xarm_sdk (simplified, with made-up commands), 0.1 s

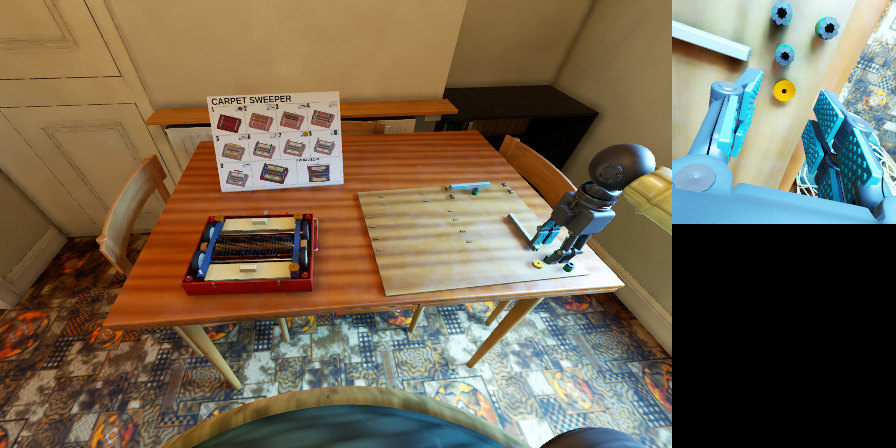R 495 -596 853, 1 1 -100, -100 3 -1, 48. Base. Head -8 44. Camera 131 -13 1374, 71 -10 -70, -15 -99 0
arm.set_servo_cartesian([494.8, -595.7, 853.3, -179.6, 0.5, -91.9])
arm.set_gripper_position(367)
base.move(0.0, 0.0, 0.0)
head.move(-8.5, 44.5)

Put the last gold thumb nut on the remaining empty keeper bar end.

arm.set_servo_cartesian([495.1, -595.5, 850.1, -179.6, 0.3, -91.9])
